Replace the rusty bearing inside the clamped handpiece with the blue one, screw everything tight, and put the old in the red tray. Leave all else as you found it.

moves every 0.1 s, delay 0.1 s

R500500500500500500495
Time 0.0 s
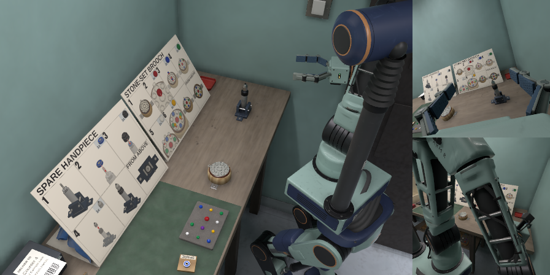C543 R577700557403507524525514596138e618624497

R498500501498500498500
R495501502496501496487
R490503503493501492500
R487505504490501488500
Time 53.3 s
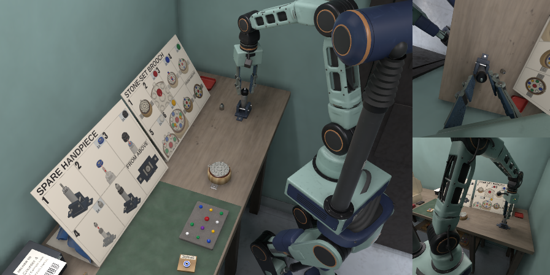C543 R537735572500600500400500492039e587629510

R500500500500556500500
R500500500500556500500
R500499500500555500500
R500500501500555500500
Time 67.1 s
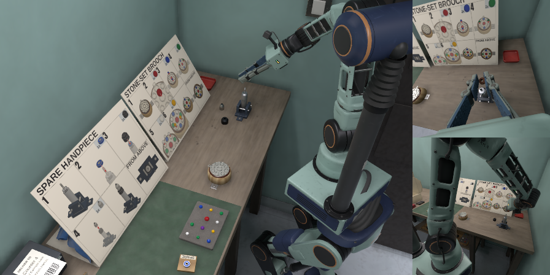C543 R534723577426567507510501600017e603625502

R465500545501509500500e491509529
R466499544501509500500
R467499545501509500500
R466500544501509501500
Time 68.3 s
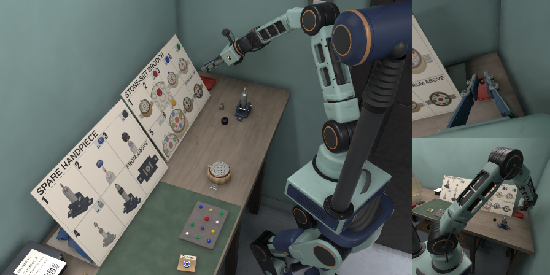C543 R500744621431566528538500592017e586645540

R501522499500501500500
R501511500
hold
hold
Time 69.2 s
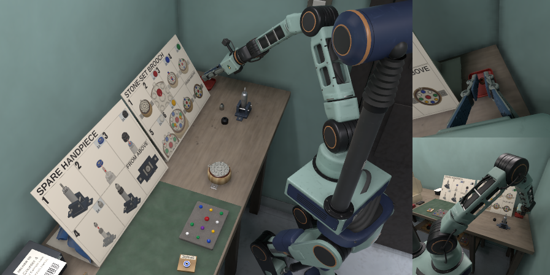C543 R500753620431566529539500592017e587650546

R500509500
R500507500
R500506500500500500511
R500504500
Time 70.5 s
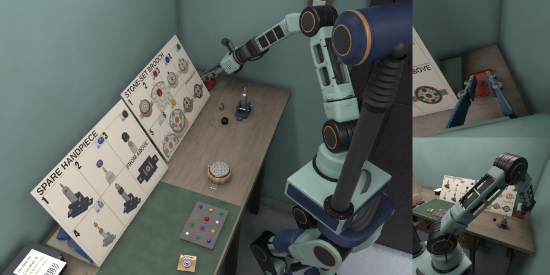C543 R500749620431567528536498593029e586648543

R498447494502493495500
R498452482502491494500
R497459469502489493500
R496474457501488493500
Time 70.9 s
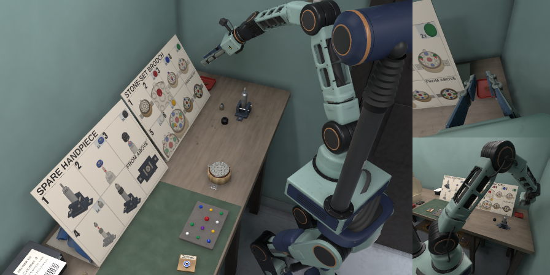C543 R500728617434571523525493596029e583640531

R496488449500488493500
R496497445499487493500
R495500444499487493500
R495501444499487494500
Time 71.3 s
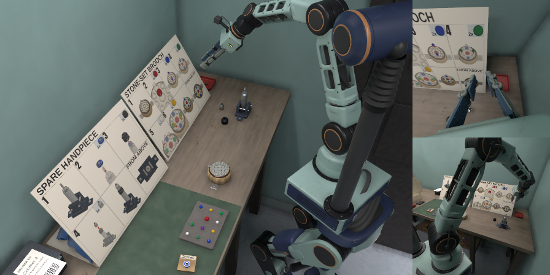C543 R498720596438578513507490599029e585633519

R495501444498487494500
R496501443498487494500
R495501443498487495500
R495500443497487495500
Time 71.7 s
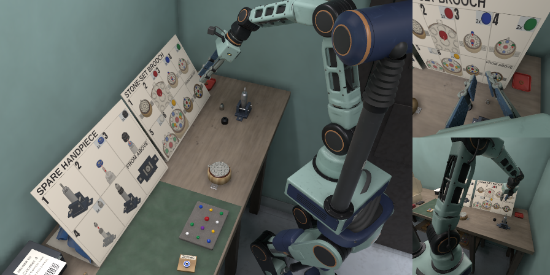C543 R497721572444583501488491599029e587629509

R496500445497487495503
R496501444497486496500
R496500444497486497500
R496500444497487497500
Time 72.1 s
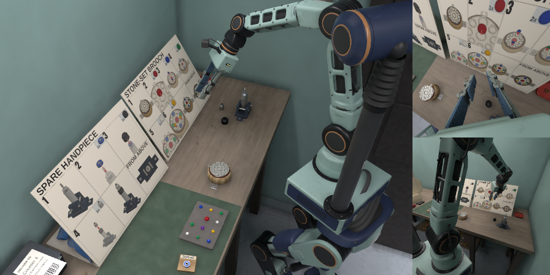C543 R495721548451586488468496595032e589626502

R496500444497487497500
R496500444496486498500
R496500444496486499500
R496500444496487499500
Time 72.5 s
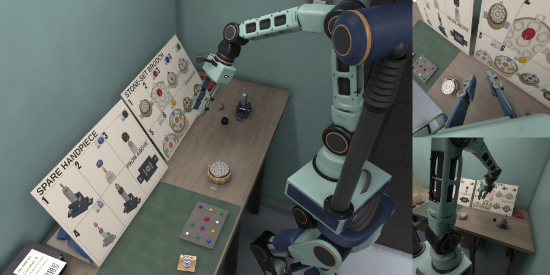C543 R493721523458587475450501587032e590625497

R496500445495487499500
R496500445495487499500
R496500445495487500500
R496499444495487501500
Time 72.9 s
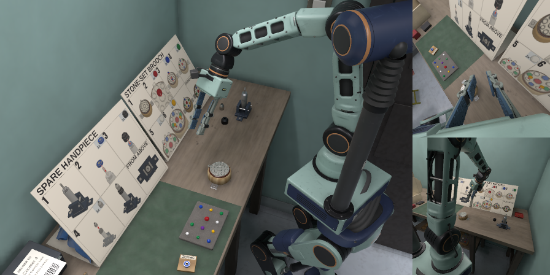C543 R492721499466586462434507575032e589625494

R496500445495487501500
R496500444494487501500
R496499444494488501500
R496499445494488502500
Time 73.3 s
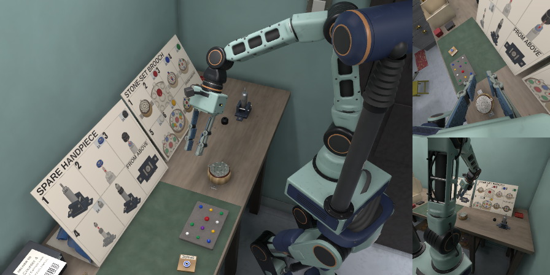C543 R490721475473583450421511560032e586626493

R496500444494488503500
R496500444493488503500
R496501444493488503500
R496504446493489504500
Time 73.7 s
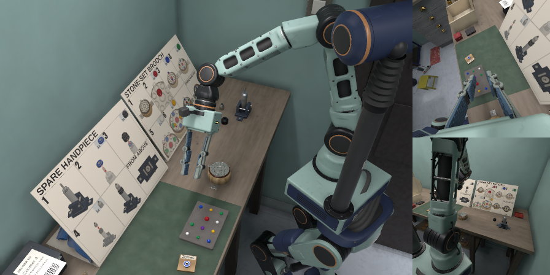C543 R488721451481577439411513544032e580627493

R497508446494489505500
R496513447494490505500
R496519449495491505500e469515505
R496527454496492505500
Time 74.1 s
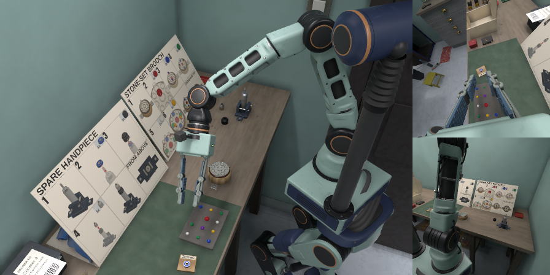C543 R487724427488570430404510527032e569631494

R497533459497493506503
R497536466498494506500
R498536473500496505500
R498527483500498503500
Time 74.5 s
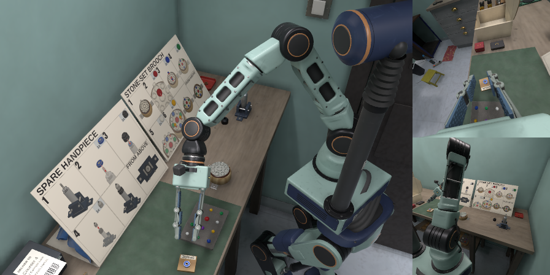C543 R486738409491566426401504515035e554640495

R499518490500499503500
R499510497
hold
hold
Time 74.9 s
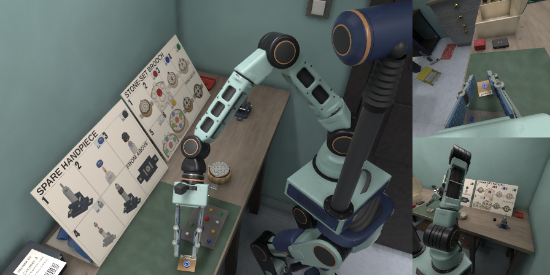C543 R485746403491566425401500513035e548645495

hold
hold
R500507499
R500514499
R500520499
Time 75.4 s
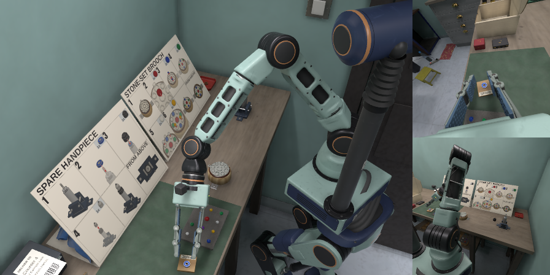C543 R485747403490566426401500513035e547646495

R500521499
R500518500
R500513500
R500509500
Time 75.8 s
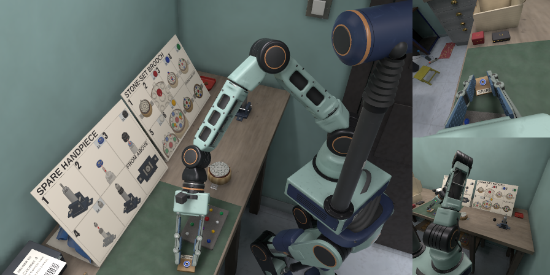C543 R485756403490566425401500513035e542651497

R500507500
hold
hold
hold
R500502501
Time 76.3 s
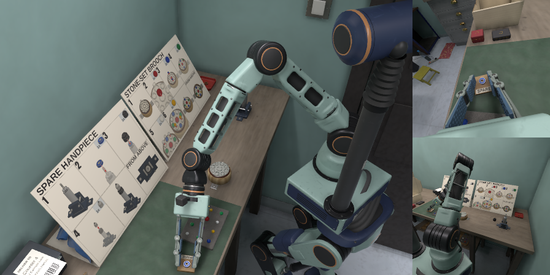C543 R485757403490566425401500513035e541653497

R500499501501500500490
R500499501501500500490
R500499500501500500478
hold
R500500500500500500500
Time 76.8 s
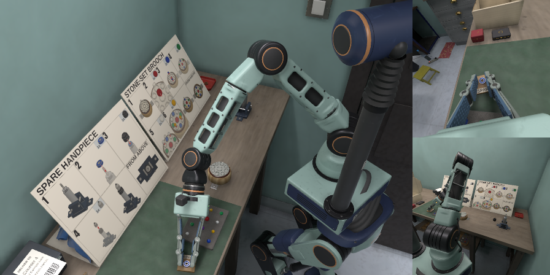C543 R485757403491566426401500513019e541652497

R500500500
hold
hold
Re501498496
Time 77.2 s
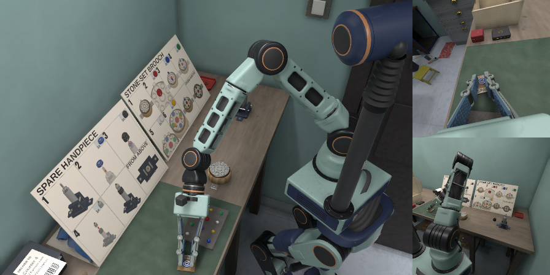C543 R485757403491566426401500513018e541652497

Re503495488
Re504493482
Re505492479
Re505493478
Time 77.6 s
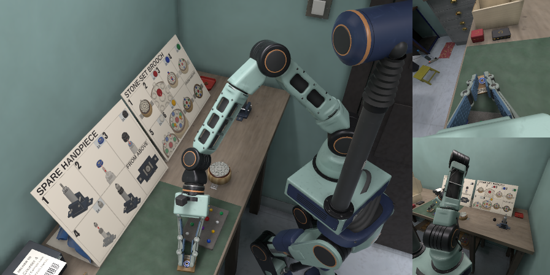C543 R485757403491566426401500513018e542650492

Re505494478
R500495502501501500500
R502486505502502499500e515487491
R503474510502504499500e525479493
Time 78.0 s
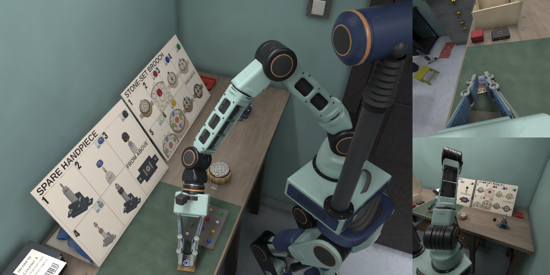C543 R485756404490567426401501514018e545647485

R505463514503506498500e535473495
R505456518504508497500
R505453522505509497500
R505454527505510497500
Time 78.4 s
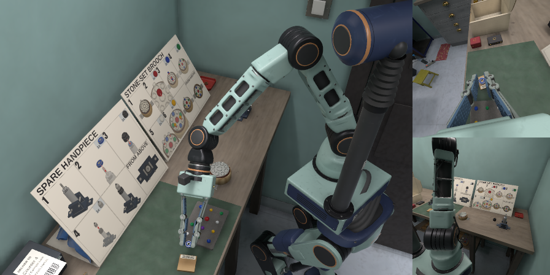C543 R487739410484570431403503524018e559636482

R506459533505511497500
R504466541504512497500
R503474547504513497500
R502484551505513497500
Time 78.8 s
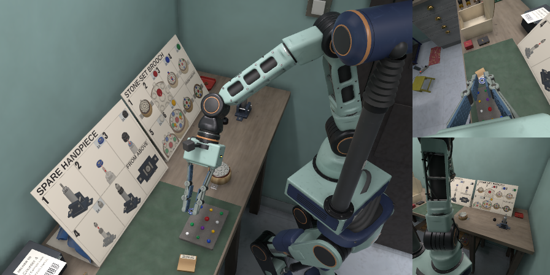C543 R489722426475575439409504541018e579627482

R501491554505513498500
R501496556504514498500
R501499556503514499500
R502501555503513499500
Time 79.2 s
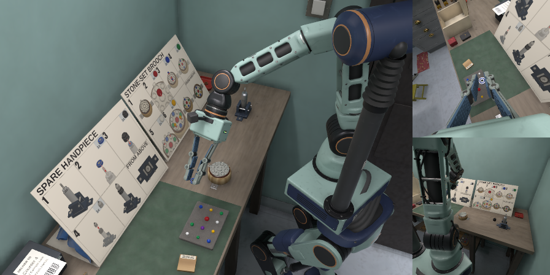C543 R490718449466579450419503559018e591624484

R503501555503513499500
R506501555503513500500
R509500554503513500500
R512500554502513501500
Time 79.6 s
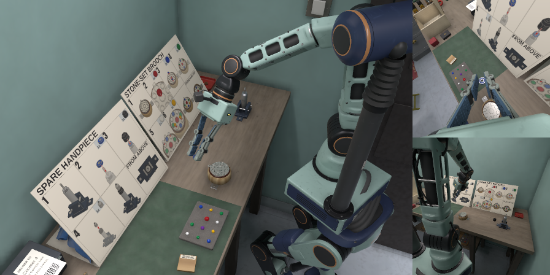C543 R492719473457581460432501574018e598623485

R514501554502513501500
R515500553502513501500
R517500553501513501500
R519500551501513502500
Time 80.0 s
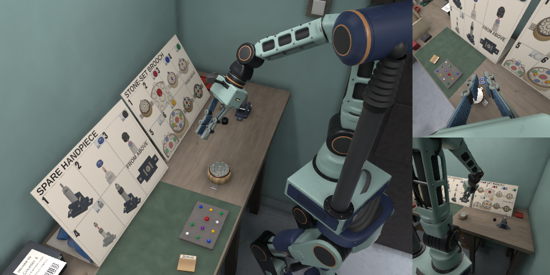C543 R498718496449581470448498585018e605623485

R521501551501512502500e514500502
R523500550500512502500e513500505
R524500550500512502500
R525501548500511503500
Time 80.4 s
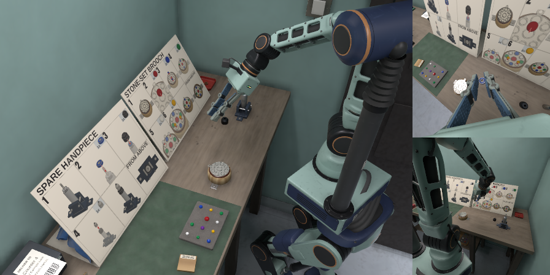C543 R508719518441578480465497594018e610623486

R526501548500511503500
R527500549499511503500
R527500548499511503500
R527500548499511504500
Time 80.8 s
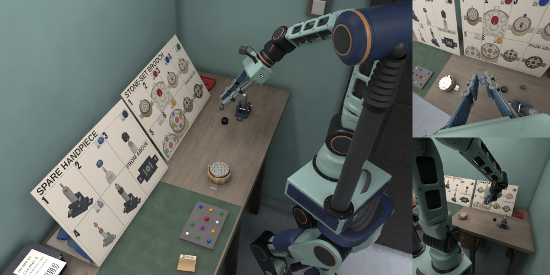C543 R519719539434575489480497598018e612623486

R527500548499511504500
R527501548499511504500
R527502547499511505500
R524506542499509505500
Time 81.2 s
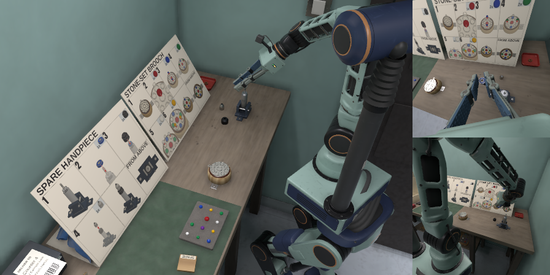C543 R531719560428570499497498600018e606623490

R520512534499507503500
R511516521499505502500
R504517508
R501512501
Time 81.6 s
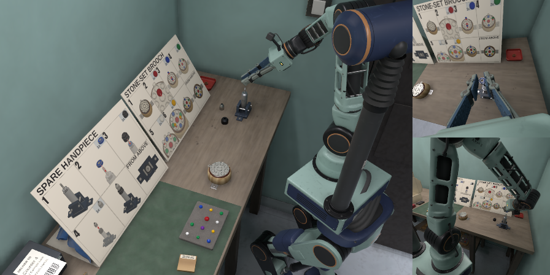C543 R538724572425566504506500600018e596625499

R500505499
hold
hold
hold
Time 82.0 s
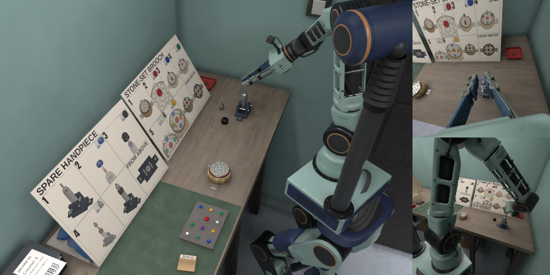C543 R538726572425566505506500600018e594625500

R500501500
R500502500
R500504500
R500506500
R500507500
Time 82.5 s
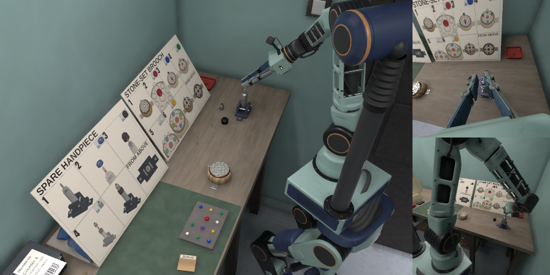C543 R538727572425566505506500600018e594625501

R500506500
R500503500e494502501
R500501500
hold
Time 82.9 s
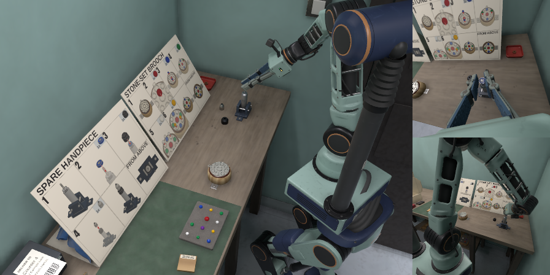C543 R538729572425566504506500600018e591626502

hold
R500506500
R500511500
R500513500
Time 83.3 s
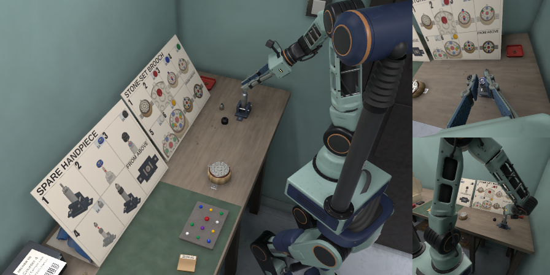C543 R538731572425566504506500600018e590626503

R500511500
R500507500
hold
hold
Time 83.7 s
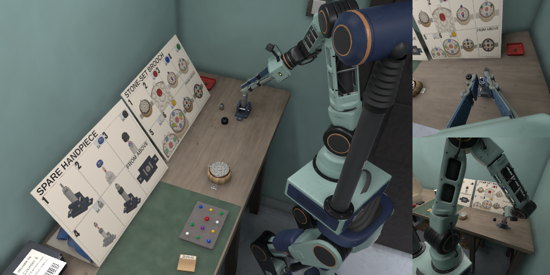C543 R538734572425566505506500600018e588627505

R500503500500500499514
hold
hold
hold
R500495500502498500500
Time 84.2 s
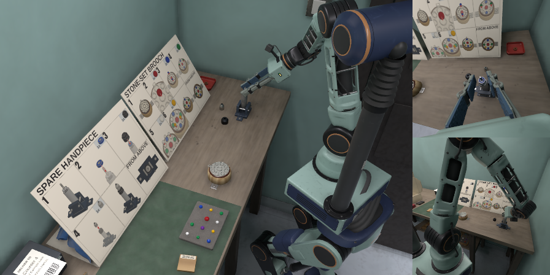C543 R538735572425566505506500600032e587628506

R499487500506495500500
R498477499511489498500
R496470497517483494500
R492473494520480489503
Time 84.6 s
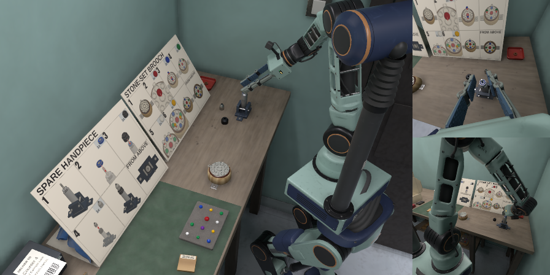C543 R537729572426567504498491600032e591626502

R488485491518479485500
R484496490516480482500
R483500490514480481500
R484500489512479482500
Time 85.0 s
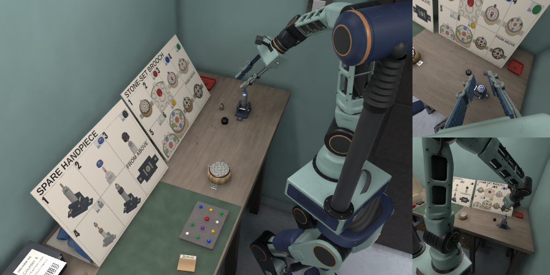C543 R533722569440580503464470588035e599624494

R485501490511478482500
R485502489510477482500
R484502488508475482503
R485505489507472482500
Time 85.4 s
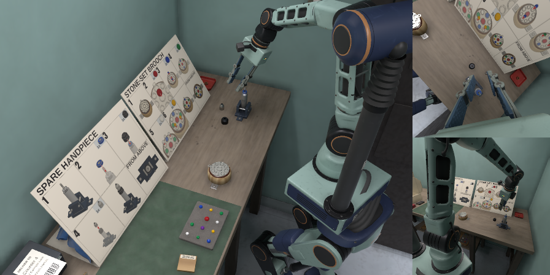C543 R526722564464593502429471564035e594624493

R485508489506468482500
R486514489505463483500
R487522491504456485500
R491530494503452489503
